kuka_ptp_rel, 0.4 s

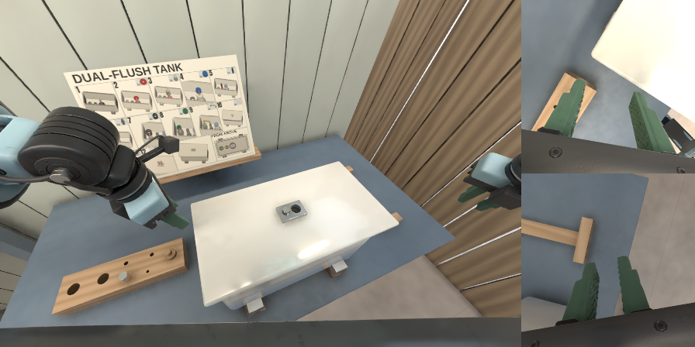R joints 139 89 -108 126 -105 92 80, 402 -474 283, 24 -24 -94, -70 -71 0, 21. L joints 136 54 -105 135 -86 71 30, 383 172 279, 15 -18 -97, -77 -64 0, 47. Torso joints 429. Base. Head -1 47. Camera 182 -1 618, 68 -1 -73, -2 -100 0

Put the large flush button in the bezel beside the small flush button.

R: PTP_REL {A1 0.12, A2 0.05, A3 0.11, A4 0.01, A5 0.08, A6 0.11, A7 -0.07}
L: PTP_REL {A1 1.34, A2 17.71, A3 -3.08, A4 1.82, A5 -1.53, A6 3.56, A7 -8.11}
